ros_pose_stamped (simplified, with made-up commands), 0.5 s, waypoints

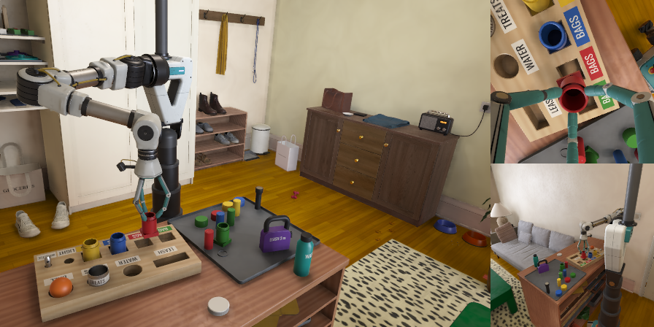R 405 -416 148, 0 0 -100, -28 96 0, 36, tips 0 -23 199, 23 13 199, -21 13 199. Base. Camera 1262 -1061 738, -56 75 -35, 78 62 8
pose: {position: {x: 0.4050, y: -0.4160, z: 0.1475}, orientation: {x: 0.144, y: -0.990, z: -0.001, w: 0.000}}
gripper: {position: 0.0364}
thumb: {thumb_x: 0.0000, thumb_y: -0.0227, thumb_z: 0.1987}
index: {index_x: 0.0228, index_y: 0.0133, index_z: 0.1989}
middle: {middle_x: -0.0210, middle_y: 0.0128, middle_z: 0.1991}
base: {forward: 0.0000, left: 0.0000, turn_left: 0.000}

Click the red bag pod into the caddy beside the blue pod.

pose: {position: {x: 0.3934, y: -0.4343, z: 0.1221}, orientation: {x: 0.138, y: -0.990, z: 0.001, w: 0.001}}
gripper: {position: 0.0214}
thumb: {thumb_x: 0.0000, thumb_y: -0.0102, thumb_z: 0.1954}
index: {index_x: 0.0054, index_y: 0.0025, index_z: 0.1937}
middle: {middle_x: -0.0029, middle_y: 0.0019, middle_z: 0.1930}
base: {forward: -0.0001, left: -0.0001, turn_left: 0.000}
